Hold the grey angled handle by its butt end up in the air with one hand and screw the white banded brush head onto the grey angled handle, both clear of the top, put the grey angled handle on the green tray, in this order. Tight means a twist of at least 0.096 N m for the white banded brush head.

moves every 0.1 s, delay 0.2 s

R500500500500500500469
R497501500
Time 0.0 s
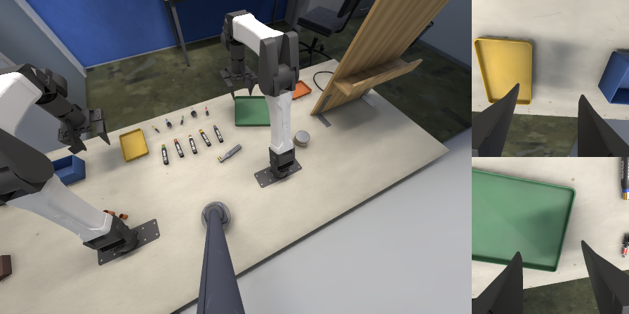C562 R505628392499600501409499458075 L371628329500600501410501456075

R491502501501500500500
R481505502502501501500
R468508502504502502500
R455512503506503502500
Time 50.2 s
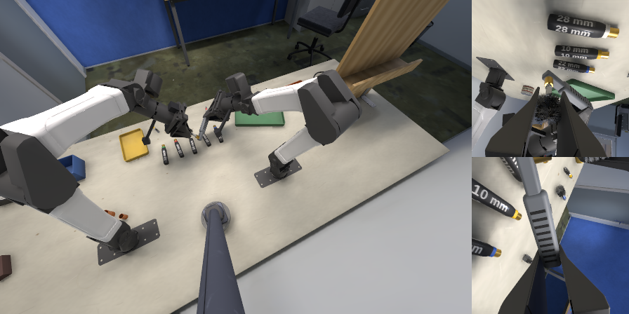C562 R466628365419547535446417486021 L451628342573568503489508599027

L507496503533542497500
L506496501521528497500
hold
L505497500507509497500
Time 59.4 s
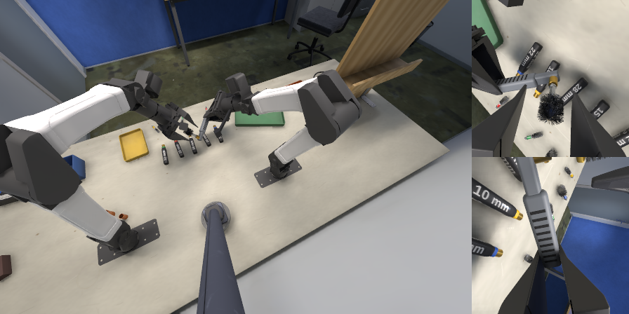C562 R466629365419548535445417487021 L455626343548587511463531412058

L497502500467458501500
hold
L498502498486484501496
L498502498493493501500
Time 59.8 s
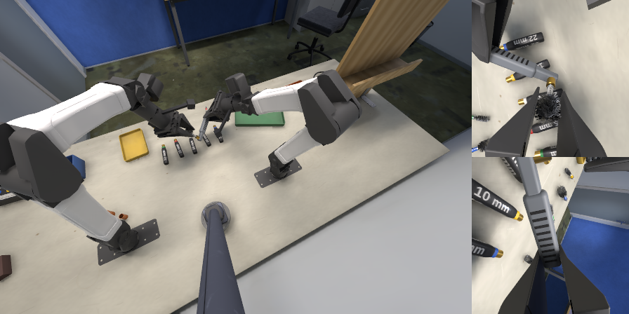C562 R466629365419548535445417487021 L454626344546589500511495401028

L498502497503506501500
L499502497513519501500
L499503497526536502500
L499503497538550502500
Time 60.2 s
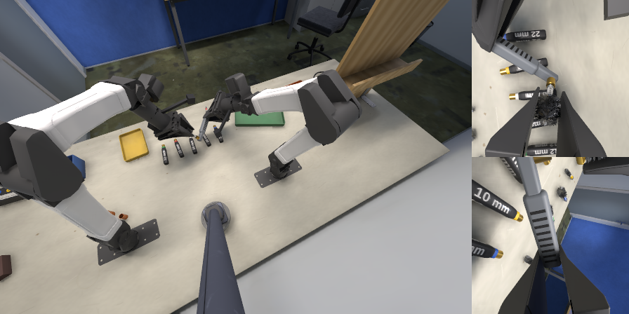C562 R466629365419548535446417487021 L454626344546589499517490402027

L498503497546560503500
L497503498552565503500
L497503500554568503500
L496503501556569503500
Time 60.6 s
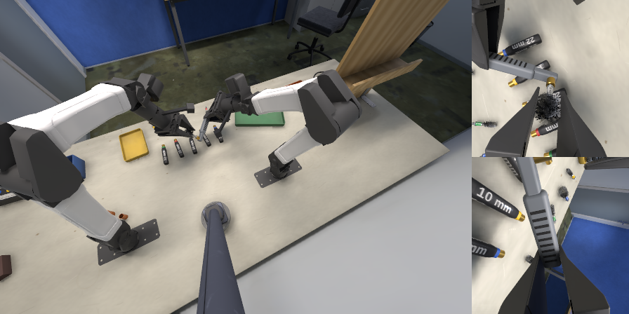C562 R466629365420549535445418488021 L455626343547588506479518404027

L496502502557570503500
L496502503558570503500
L496502504558571502500
L497502505559571502500
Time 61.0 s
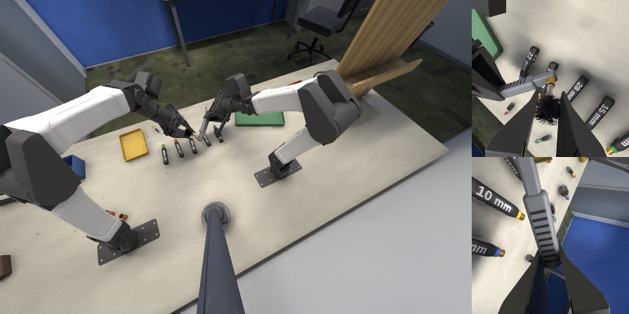C562 R466629365420548536445417488021 L454627341554583516433554449027

L498501506559571501500
L499499507559571501500
L499498508559571500500
L500498509559572499500
